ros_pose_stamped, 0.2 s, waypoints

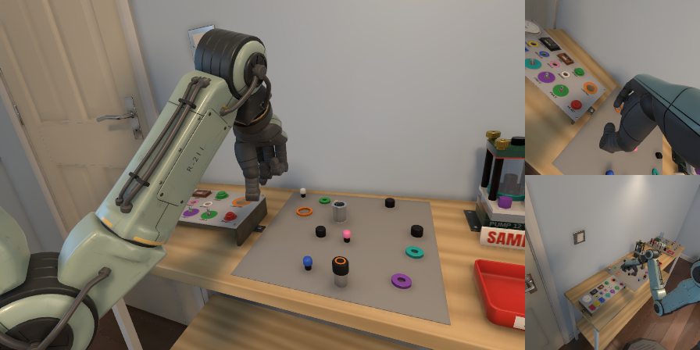R 542 53 114, 0 1 -100, 80 59 0, 24, tips 22 25 129, 22 85 130, 8 52 90, -13 49 80. Camera 244 -345 333, 57 74 -35, 76 -64 -12
pose: {position: {x: 0.5425, y: 0.0530, z: 0.1136}, orientation: {x: -0.450, y: -0.893, z: -0.003, w: 0.004}}
gripper: {position: 0.0243}
thumb: {thumb_x: 0.0220, thumb_y: 0.0255, thumb_z: 0.1285}
index: {index_x: 0.0224, index_y: 0.0854, index_z: 0.1302}
middle: {middle_x: 0.0080, middle_y: 0.0524, middle_z: 0.0896}
ring: {ring_x: -0.0135, ring_y: 0.0485, ring_z: 0.0797}

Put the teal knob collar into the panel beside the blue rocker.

pose: {position: {x: 0.5712, y: 0.0069, z: 0.1145}, orientation: {x: -0.435, y: -0.901, z: -0.001, w: -0.002}}
gripper: {position: 0.0234}
thumb: {thumb_x: 0.0221, thumb_y: 0.0265, thumb_z: 0.1289}
index: {index_x: 0.0224, index_y: 0.0844, index_z: 0.1302}
middle: {middle_x: 0.0081, middle_y: 0.0526, middle_z: 0.0891}
ring: {ring_x: -0.0135, ring_y: 0.0482, ring_z: 0.0793}
